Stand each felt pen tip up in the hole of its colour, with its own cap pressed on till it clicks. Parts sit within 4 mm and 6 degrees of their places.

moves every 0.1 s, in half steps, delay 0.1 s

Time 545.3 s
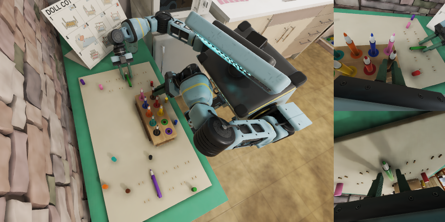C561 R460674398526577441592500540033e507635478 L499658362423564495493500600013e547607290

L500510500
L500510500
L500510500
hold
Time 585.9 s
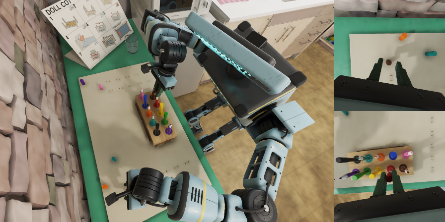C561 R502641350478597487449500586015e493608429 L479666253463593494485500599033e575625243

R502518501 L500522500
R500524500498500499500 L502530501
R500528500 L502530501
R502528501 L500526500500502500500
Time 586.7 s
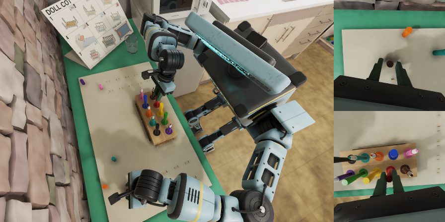C561 R503650350478597486449501586015e492613430 L479675254463593495485500599033e576630243

R500528500
R499530502
R497516500
R497504500
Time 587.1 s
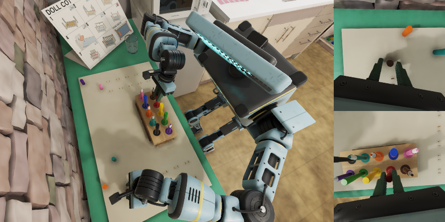C561 R503650350477596486449501586015e492613430 L480675254463593495485500599033e576630243

R498500499
R500500500
hold
hold
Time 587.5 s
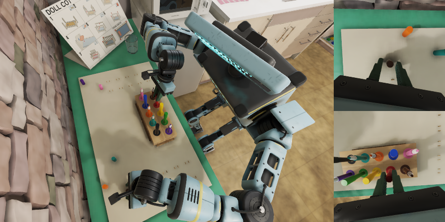C561 R503650350478597487449501586015e492613429 L479675254463593495485500599033e576630243

R500500500500500500518 L500500500500500500467
hold
hold
hold
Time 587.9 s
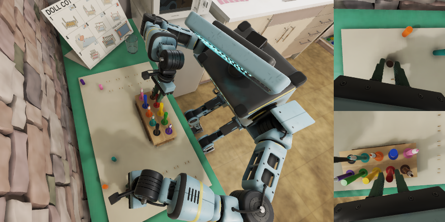C561 R503650350478597487449501586033e492613430 L479675254463593495485500599018e576630243

hold
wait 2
R500492500 L500492500
R502480501 L502480501
R508460506e507472504 L502462510
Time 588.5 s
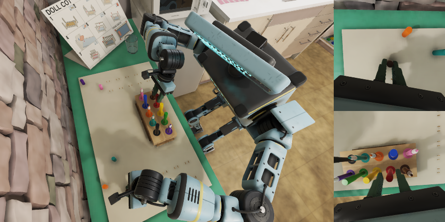C561 R503649350478597487449501586033e492613430 L479674254463593495485500599015e576629243

R514444512499498502500 L503448521
R509442523499496504500 L507438545500502500500
R497450534499496504500 L513436568e492466509
R467466543499496502500 L516440592498502499500e487462515
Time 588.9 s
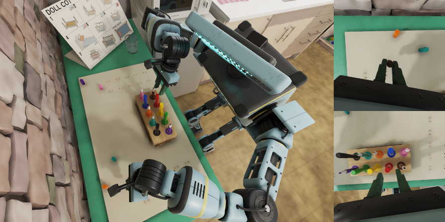C561 R504637354477596486447500585033e494607432 L481662261463593495486500599015e575625243

R433482545499496502500 L519444605498502499500e482460521
R404494545497496503500 L519444610501504498500
R389504542497496503500 L519446610
R383516540497496503500 L519448610500502500500
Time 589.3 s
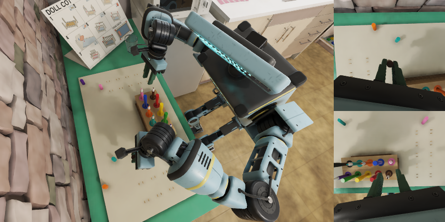C561 R488633364475595483445501583033e495609443 L485649284463593496488500599015e571616248

R381528536499496504500e503528537 L519448613500504500500
R386544529499496504500e501528527 L521456615e465462551
R391556523497496503500e499534517 L520466616e468462554
R391564521496496505500 L520480619500502500500e467468558
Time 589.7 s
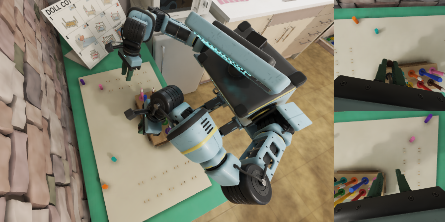C561 R463641371474595481442501581033e495616451 L489638309463593496489500599015e564609257

R392568519498496506500 L521494620500504500500
R394566520498496506500 L522498623501504498500
R398566519497496503500 L522500623
R412564515497496503500 L520502622500502500500e468482581
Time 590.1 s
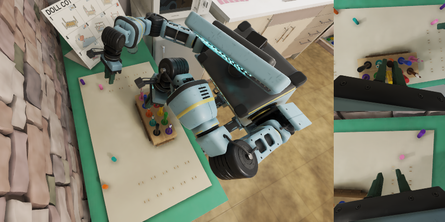C561 R439655376472594478439500580033e494624451 L493637335463593497491500600015e556603272

R431556510499496504500 L520504616500504500500e474484580
R459540505499498504500 L517510595e479494568
R482526500 L513516571e485500552
R494512498 L508516541502502501500
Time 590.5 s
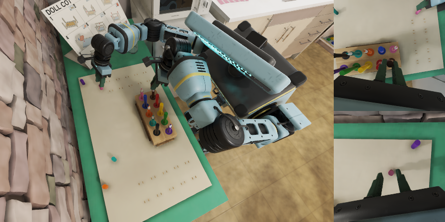C561 R427665379471593477438500578033e492629448 L497638359463593497493501600015e549600289

L503514518
hold
L500504500
hold
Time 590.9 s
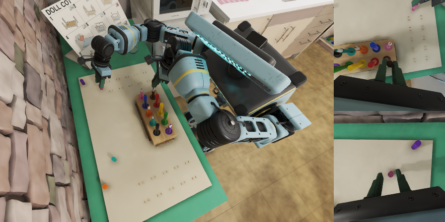C561 R426666378471593477438500578033e492630448 L498641363463593498494500600015e548601293

hold
R498504499 L498504499
R497512500 L498508499
R496520502 L498516499
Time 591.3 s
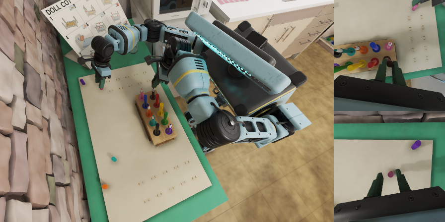C561 R426666378471593477438500578033e492630448 L498641363463593498494500600015e548601293

R494526500 L500522500
R496526499 L500526500
R497524497 L500528500
R498518499 L501526498
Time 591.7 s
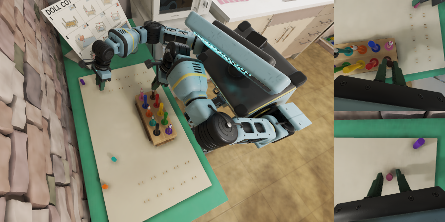C561 R425672378471593477438500578033e492633447 L498647362463593498494500600015e547604292

R498510499 L501524498
R500504500 L500522500
R500502500 L500526500
L500530500
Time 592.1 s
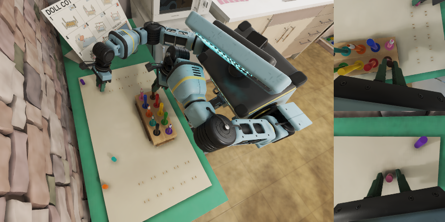C561 R425674378471593477438500578033e492634447 L498650362461592498494500600015e547606291

L498532499
L497518500
L497506500e500494506
L497502500
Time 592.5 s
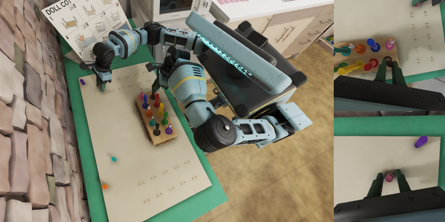C561 R425674378471593477438500578033e492634447 L498650362461592498494500600015e547606291

L500502500500500497500
hold
hold
R500500500500500500467 L500502500498500499518
hold
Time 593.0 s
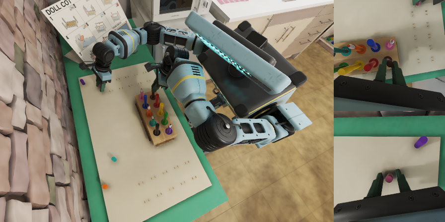C561 R425674378471593477438500578033e492634447 L498650362463593498494500600015e547605292

L500500500500500500500
hold
hold
hold
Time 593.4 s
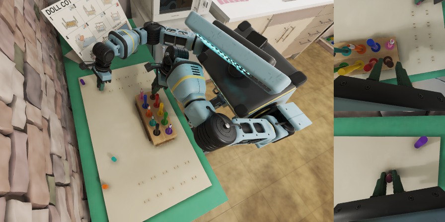C561 R425674378471593477438500578015e492634447 L498650362463593497494500600033e547605292

L499498502
R500492500 L500492500
R500482500 L502482501
R505466497500502500500e502482501 L507466501
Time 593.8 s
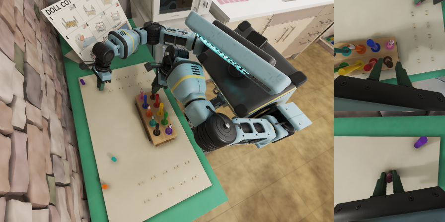C561 R425674378471593477438500578015e492634447 L498649362463593497494500600033e547605292

R515456494500504500500e502474504 L514452502
R535446490500506500500 L524444494500498500500
R554442483500508500500 L525446482
R576442475500510500500 L511460459500498500500
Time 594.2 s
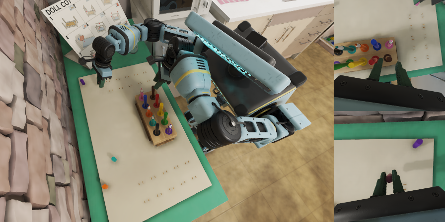C561 R429665377470593477440500580015e493629448 L501640362463593497493500600033e549600292

R593448471500512500500 L492478435
R598452468501512498500 L470490415500498500500
R598454468501512498500e502470494 L455498399500496500500e520510439
R599454466498512499500e500464484 L447506392500496500500
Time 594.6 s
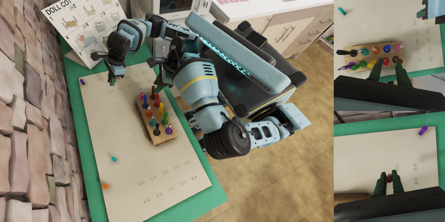C561 R448653371468592480447500585015e493624450 L500633349463593497492500600033e552599282

R601454467498512499500e500466479 L446512394
R601456467501510498500e499464470 L445526398499498502500
R594462469501510498500 L442538404499496502500
R576476475501510498500 L441550408500496500500
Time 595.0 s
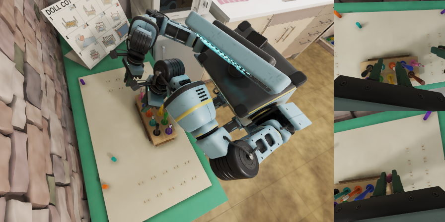C561 R470643364466592483455500589015e494616446 L488636326463593496490500599033e556604270

R554490483 L440554413
R530500489498504499500 L442558414499498502500
R512506495 L442558414499496502500e498536487
R505506497 L442558414e494532495
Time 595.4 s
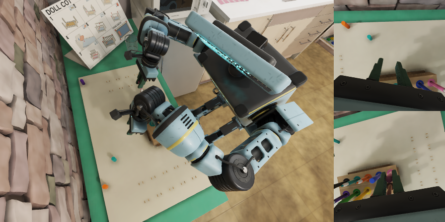C561 R482640360466593485460500592015e493613441 L475648306463593495488500599033e557613264

L445558419500498500500e492534501
L455554433e492532504
L464548449499498502500e492526506
L479536469
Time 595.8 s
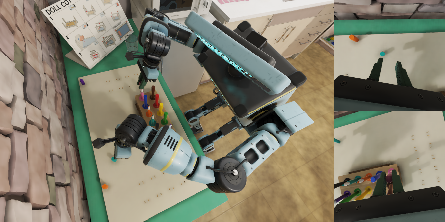C561 R483640359466593485460500592015e493613441 L464661288464593495486500599033e555620264

L489520485
L495510496
hold
hold
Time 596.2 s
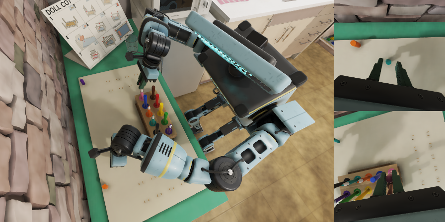C561 R483641359466593485460500592015e493613441 L461666284463593494485501599033e554624265

hold
R500504500 L501504498
R500510500 L501512498
R502518501 L501522498
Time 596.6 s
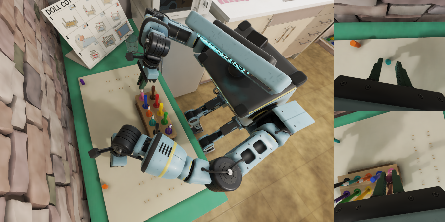C561 R483641360466593485460500592015e493613441 L461667284463593494485501599033e554624265

R502524501 L500528500502498501500
R500526500 L500528500
R500526500 L500524500
R500526500 L500516500
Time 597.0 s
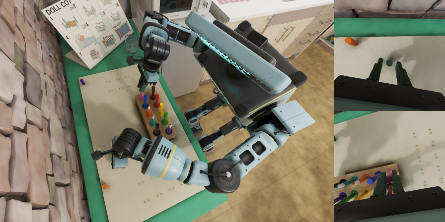C561 R483646360466593485460500592015e493616442 L461673284463593494485500599033e555627264

R499526502 L500512500
R500524500
R502524501
R500528500
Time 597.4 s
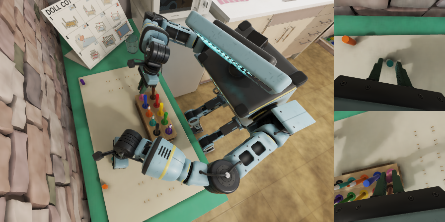C561 R483650360465592484460501592015e492618442 L461675284463593494485500599033e555628264

hold
R498516499
R498502499
R498500499
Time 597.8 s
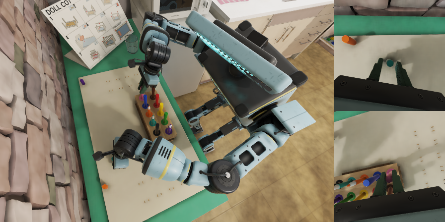C561 R483650360465592484460500592015e492618442 L461675284463593494485500599033e555628264

hold
hold
R500500500
R500500500500500500518 L500502500500500500467
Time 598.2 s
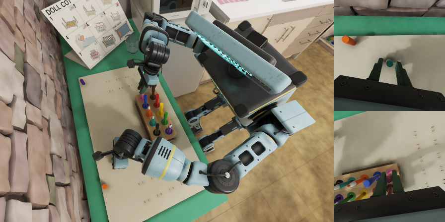C561 R483650360466593485460500592015e492618442 L461675284463593494485500599033e555628264

hold
hold
hold
hold
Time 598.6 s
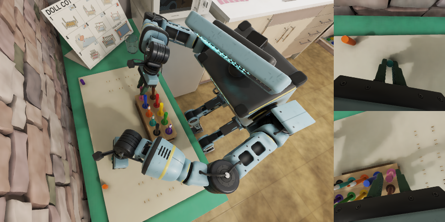C561 R483650360466593485460500592033e492618442 L461675284463593494485500599015e555628264

hold
R500498500 L500498500
R500490500 L500490500
R502478501e502484501 L502478501
R505458504e506474502 L508462506
R509440508e507466501 L517446517500498500500e503468497
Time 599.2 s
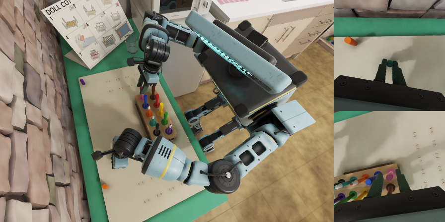C561 R483646360466593485460500592033e493617442 L461671284463593494485500599015e555627264

R514430517499500502500 L533440533501494498500e508460494
R512424526 L548436551500494500500
R484440534500500503500 L567440570498494499500
R449460538499500504500 L576442580500494497500
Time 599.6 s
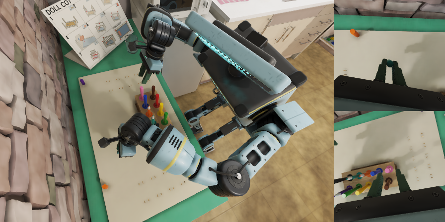C561 R485631364465592484460501592033e495609444 L469658293463592493481500598015e557620262

R415480538e504504519 L578446584501492498500e510458501
R391494536499500502500e504514527 L578446581500492500500e508456506
R382506534499500504500e500518521 L576448580501494498500e501460517
R381516533e500520513 L573454578501494498500e499462520
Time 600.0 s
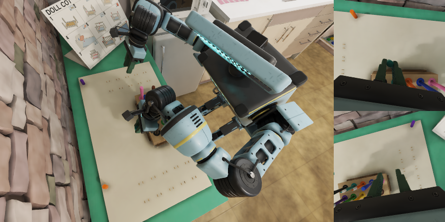C561 R466627372463591483460501592033e496610450 L486646311463592490475500597015e560611261

R385530528499500504500 L564468567501494498500e498466521
R388546524498500506500 L548484551500494497500
R392560519 L528496532
R393570515499500504500 L511506515
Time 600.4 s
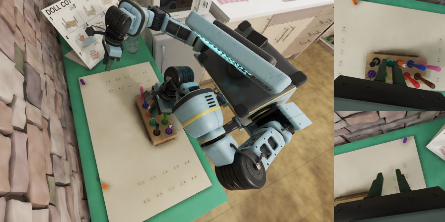C561 R444633378461590482460500592033e495615451 L498640323464593489471500596015e559604265

R392574513498500506500 L505506504
R393576515498500506500
R396576514
R400574513499500504500e489522451
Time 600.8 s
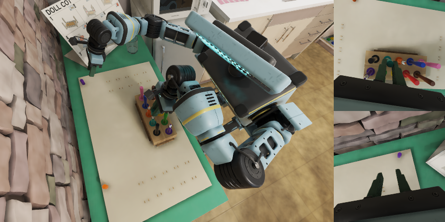C561 R417650382458589481460501592033e493623446 L500641325464593489471500596015e559604266

R416568510499500504500
R435558508499500504500
R463542503499500504500
R482526500
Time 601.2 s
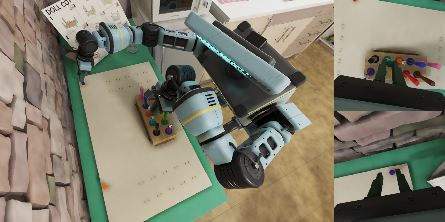C561 R401663385456588481460500592033e490628435 L500641325464593489471500596015e559604266

R494512498
hold
hold
hold
R497506500 L500506500
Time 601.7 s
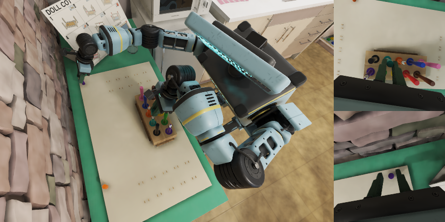C561 R400666385455587481460500592033e490630434 L500641325464593489471500596015e559604266

R497512500 L500510500
R497520500 L499518502
R496526502 L500524503
R496528502 L502528501
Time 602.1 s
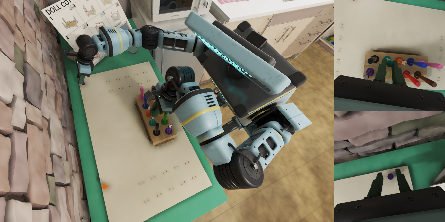C561 R399668385455587481460500592033e490631433 L500643325464593489471500596015e559605266

R497522500 L500528500
R500516500 L498526499
R500512500 L500524500
L500524500
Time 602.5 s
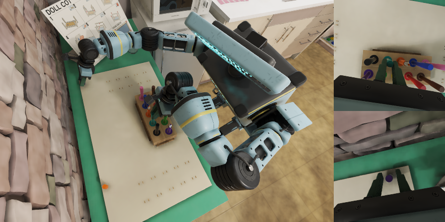C561 R398673385456587481460500592033e490633433 L500649325464593489471500596015e558608265

L500526500
L501532498
hold
L498518499e500500500
